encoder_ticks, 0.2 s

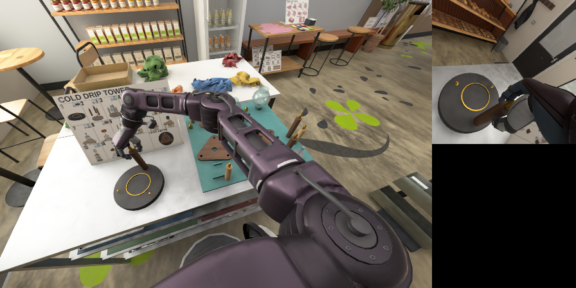R joints 83 8 -89 58 117 -68 -64, 529 92 957, -1 0 -100, -28 96 0, 27, tips 13 19 104, 20 59 105, 5 59 106, -9 34 55, -18 33 50. Torso joints 681. Base. Head -28 52. Camera 119 -36 1395, 55 -29 -78, -46 -89 0
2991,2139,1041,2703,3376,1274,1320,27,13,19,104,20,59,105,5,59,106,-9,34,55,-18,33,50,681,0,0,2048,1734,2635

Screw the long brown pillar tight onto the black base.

2997,2095,1038,2613,3415,1194,1188,19,13,23,104,20,54,105,5,53,106,-9,34,55,-18,33,49,680,0,0,2048,1735,2635
